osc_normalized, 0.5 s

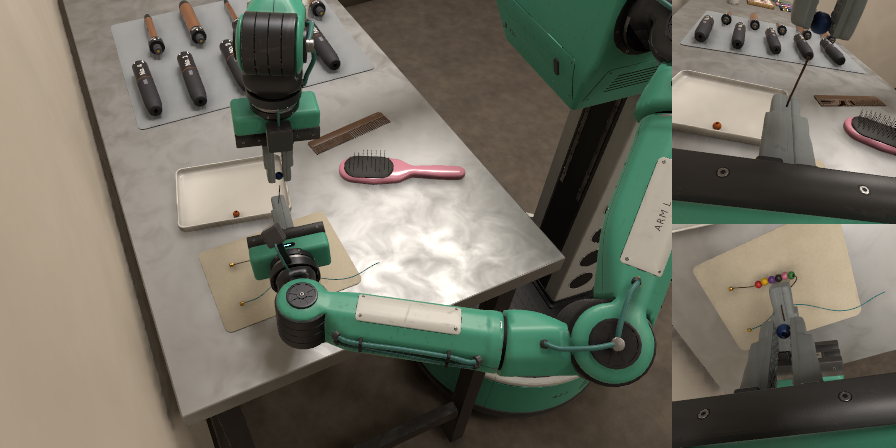R 624 133 191, 6 -1 -100, -99 10 -6, 11. L 630 126 115, -9 -99 -6, -100 9 4, 0. Base. Camera 716 741 789, -18 -62 -76, -95 31 -3

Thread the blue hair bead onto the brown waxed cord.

[0.002, -0.003, -0.096, 0.000, 0.000, 0.000, 0.85, 0.000, 0.000, 0.000, 0.000, 0.000, 0.000, 1.00, 0.000, 0.000, 0.000]
